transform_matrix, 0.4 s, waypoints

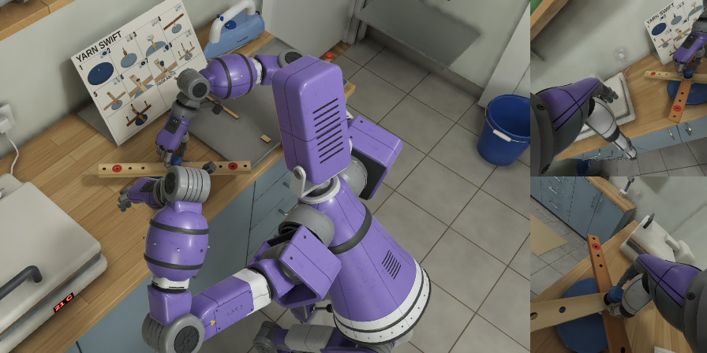R 518 6 135, 0 0 -100, 7 100 0, 23, tips 15 21 124, 15 73 126, 6 44 74, -10 40 66. L 375 279 336, 0 0 -100, -100 0 0, 96, tips 15 12 123, 21 -106 124, 4 -106 125, -13 -107 122. Base. Camera -130 843 1465, 25 -55 -80, -86 -50 8
right matrix: -0.998 0.070 0.002 0.518 0.070 0.998 -0.002 0.006 -0.002 -0.002 -1.000 0.135; gripper: 0.023; thumb: 0.015 0.021 0.124; index: 0.015 0.073 0.126; middle: 0.006 0.044 0.074; ring: -0.010 0.040 0.066
left matrix: 0.001 -1.000 -0.001 0.375 -1.000 -0.001 0.000 0.279 0.000 0.001 -1.000 0.336; gripper: 0.096; thumb: 0.015 0.012 0.123; index: 0.021 -0.106 0.124; middle: 0.004 -0.106 0.125; ring: -0.013 -0.107 0.122
base: 0.000 0.000 0.000

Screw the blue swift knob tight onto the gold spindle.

right matrix: -0.732 -0.682 -0.002 0.518 -0.682 0.732 -0.003 0.007 0.004 -0.001 -1.000 0.135; gripper: 0.022; thumb: 0.014 0.021 0.124
left matrix: 0.001 -1.000 0.000 0.375 -1.000 -0.001 0.000 0.279 0.000 0.000 -1.000 0.336
